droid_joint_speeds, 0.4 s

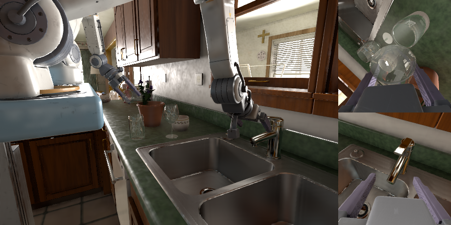R joints 2 54 115 -27 -46 6, 844 -120 325, 77 31 -56, 37 -93 0, 80. L joints 61 28 138 -94 -38 -96, 568 396 384, 61 -18 -77, -53 63 -56, 66. Torso joints 927. Camera 344 -543 503, 40 89 -21, 91 -42 -2

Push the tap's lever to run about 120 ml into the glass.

[0.00, 0.00, 0.00, 0.00, 0.00, 0.00, 0.00, -0.52, -0.24, 0.18, 0.43, 0.00, 0.81, 0.30, 0.000]
